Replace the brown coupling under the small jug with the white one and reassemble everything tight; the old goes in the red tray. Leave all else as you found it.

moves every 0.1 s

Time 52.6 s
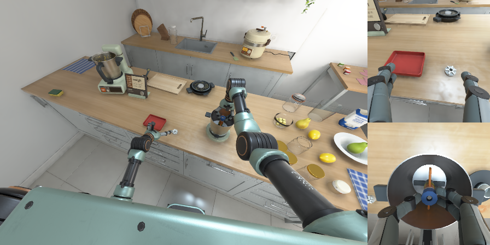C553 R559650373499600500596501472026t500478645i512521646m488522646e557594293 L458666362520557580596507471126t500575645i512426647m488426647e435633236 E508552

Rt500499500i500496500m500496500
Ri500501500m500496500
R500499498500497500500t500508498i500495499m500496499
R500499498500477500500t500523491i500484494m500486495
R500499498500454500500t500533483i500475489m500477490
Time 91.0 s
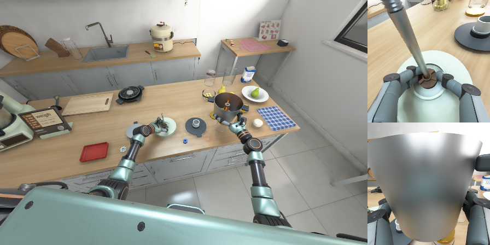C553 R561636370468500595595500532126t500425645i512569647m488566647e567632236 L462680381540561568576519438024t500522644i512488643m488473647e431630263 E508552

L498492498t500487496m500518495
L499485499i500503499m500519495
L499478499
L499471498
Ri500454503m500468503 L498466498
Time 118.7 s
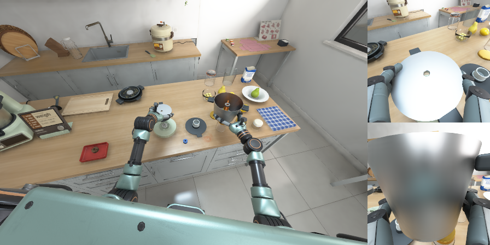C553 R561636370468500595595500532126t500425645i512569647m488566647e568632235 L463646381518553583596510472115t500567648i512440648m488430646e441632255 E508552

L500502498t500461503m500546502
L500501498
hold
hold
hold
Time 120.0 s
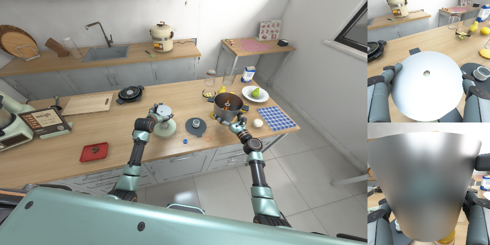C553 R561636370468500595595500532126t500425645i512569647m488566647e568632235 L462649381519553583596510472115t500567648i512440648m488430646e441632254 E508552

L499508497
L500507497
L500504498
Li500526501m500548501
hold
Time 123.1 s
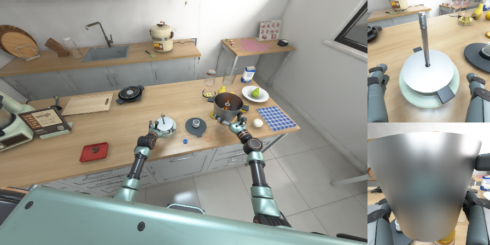C553 R561636370468500595595500532126t500425645i512569647m488566647e568632235 L460672370518553583596510473126t500584640i512414640m488415640e438634242 E508552

L494484479m500502501
L496490487
L497494492
L498495494
L499495493
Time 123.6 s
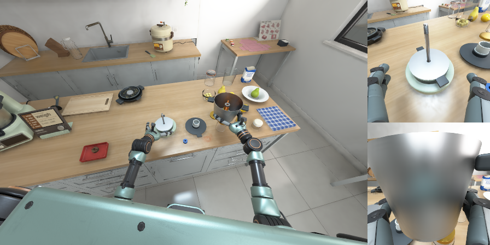C553 R561636370468500595595500532126t500425645i512569647m488566647e568632235 L458667363518553583596510472126t500584640i512417641m488417641e435633235 E508552

L499496495
hold
hold
hold
hold
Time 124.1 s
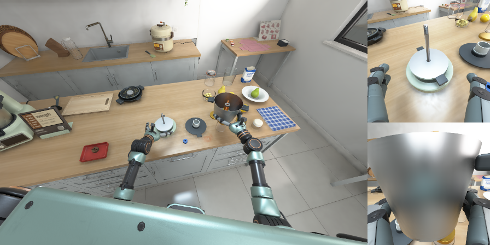C553 R561636370468500595595500532126t500425645i512569647m488566647e568632236 L457666362518553583596510472126t500584640i512417641m488417641e435633235 E508552

hold
hold
hold
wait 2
B500500507
B500500519
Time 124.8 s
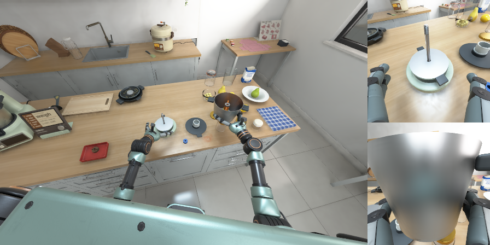C553 R561636370468500595595500532126t500425645i512569647m488566647e567632236 L457666362518553583596510472126t500584640i512417641m488417641e435633235 E508552

L499499499 B500500534
B501500546
B501500557
B501500565
B500500573
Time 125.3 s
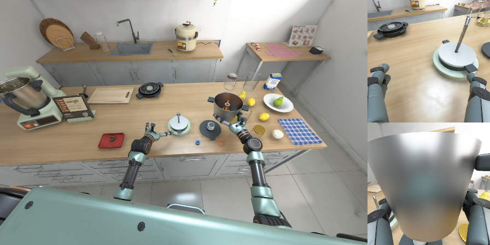C553 R561636370468500595595500532126t500425645i512569647m488566647e567632235 L457666362518553583596510472126t500584640i512417641m488417641e435633235 E508552

B500499576
B500499574
B501500572
B501500567
B501500560
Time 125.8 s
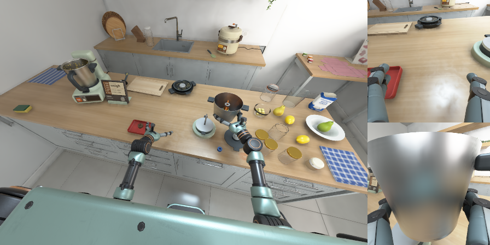C553 R561636370468500595595500532126t500425645i512569647m488566647e568632236 L457666362519553583596510472126t500584640i512417641m488417641e435633235 E508552

B500500551
B500500538
B500500524
B500500511
hold
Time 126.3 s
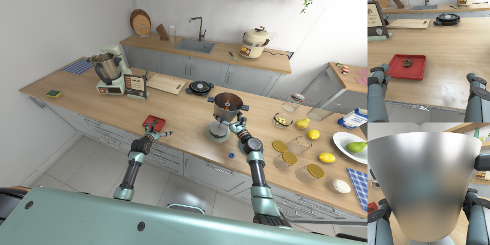C553 R561636370468500595595500532126t500425645i512569647m488566647e568632236 L458666362519553583596510472126t500584640i512417641m488417641e435633235 E508552

Rm500475503
hold
hold
hold
R500500495502499501500
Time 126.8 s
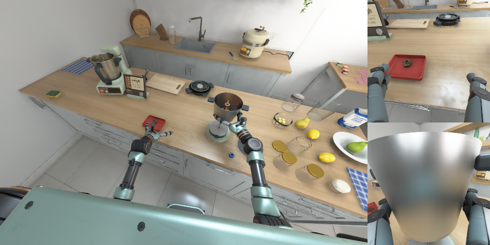C553 R561636370468500595595500532126t500425645i512569647m488566647e568632235 L457666362518553583596510472126t500584640i512417641m488417641e435633235 E508552

R501502492503499501500
R502503493502499501500
R501501497
R499500499
R498499499
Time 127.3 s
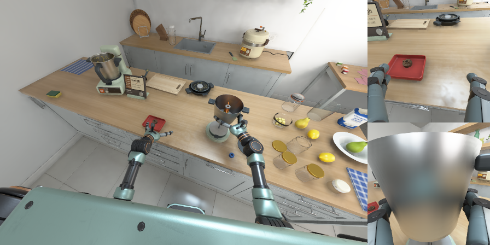C553 R562638368466498594594500534126t500425645i512569647m488566647e568632235 L457666362518553583596510472126t500584640i512417641m488417641e435633235 E508552

hold
R499498498
hold
hold
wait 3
R499497498
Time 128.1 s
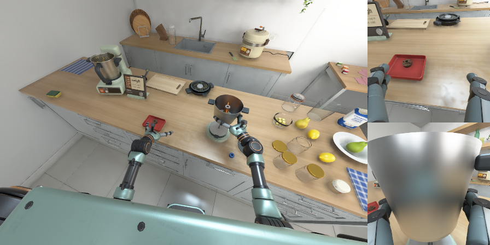C553 R561638368466498594594500534126t500425645i512569647m488566647e568632234 L457666362518553583596510472126t500584640i512417641m488417641e435633235 E508552

hold
R499497498
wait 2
R499502499
R499507499
R500509499
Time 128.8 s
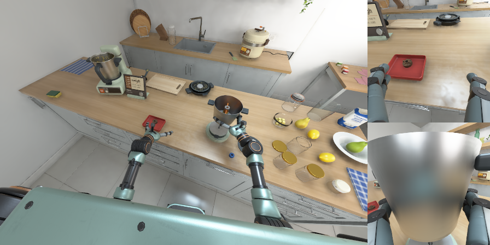C553 R561640368466498594594500534126t500425645i512569647m488566647e568632235 L457666362518553583596510472126t500584640i512417641m488417641e435633235 E508552

R500508499
R500505498
hold
hold
hold
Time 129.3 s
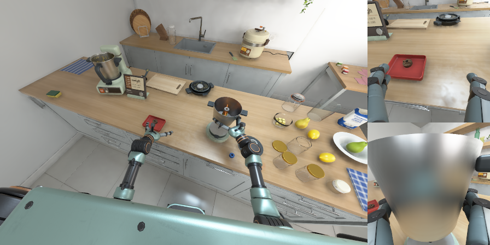C553 R561643368466497594594500534126t500425645i512569647m488566647e568632235 L458666362518553583596510472126t500584640i512417641m488417641e435633234 E508552

R500504498
R500510498
R500514498
R499515499
R500520499
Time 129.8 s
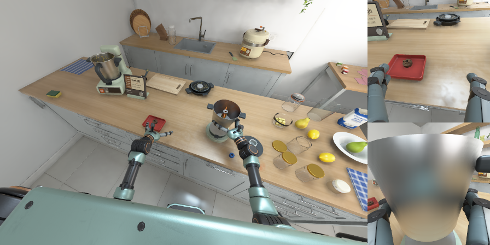C553 R561650368466497594594500534126t500425645i512569647m488566647e567632237 L458666362518553583596510472126t500584640i512417641m488417641e435633235 E508552

R500523498
R500525498
R500525498
R500522498
R500519498
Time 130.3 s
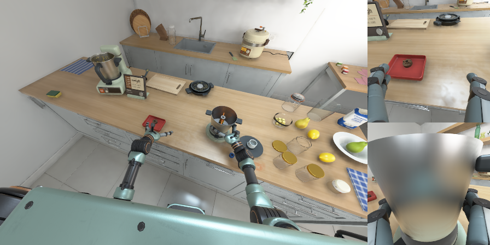C553 R561663368466497594594500534126t500425645i512569647m488566647e567631242 L458666362518553583596510472126t500584640i512417641m488417641e435633235 E508552

R500514498
R500508498
R500503498
hold
R500498498
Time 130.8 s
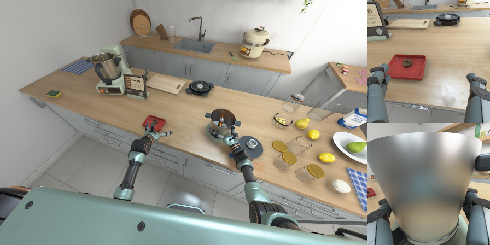C553 R561668368466497594594500534126t500425645i512569647m488566647e567630245 L458666362518553583596510472126t500584640i512417641m488417641e435633235 E508552

hold
Rt500534507i500463505m500482503
R500498498500499500500t500511504i500488503m500494501
Rt500499500i500501500m500501500
R500498498501499500500t500498500i500502500m500502500
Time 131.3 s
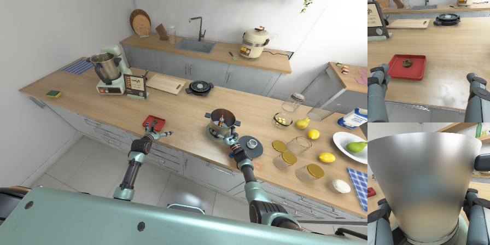C553 R561668369466498594594500534126t500423644i512571647m488568647e567630246 L457666362518553583596510472126t500584640i512417641m488417641e435633235 E508552

Rt500498500i500503500m500503501
R500499498t500497499i500503499m500504501
R500500497t500492495i500511494m500513495
R503500488
R507500477499501500500t500496497i500508496
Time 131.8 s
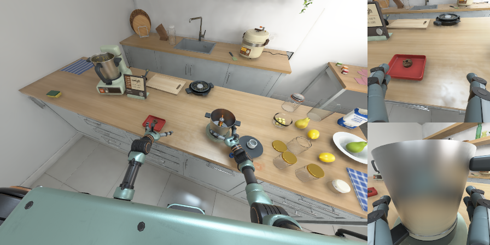C553 R562668365465497594594500535126t500415640i512581642m488580644e568630244 L458666362518553583596510472126t500584640i512417641m488417641e435633235 E508552

R511499468500502500500i500503498
R513498464t500501500m500502498
R511499467m500501499
R508499474
R504499485
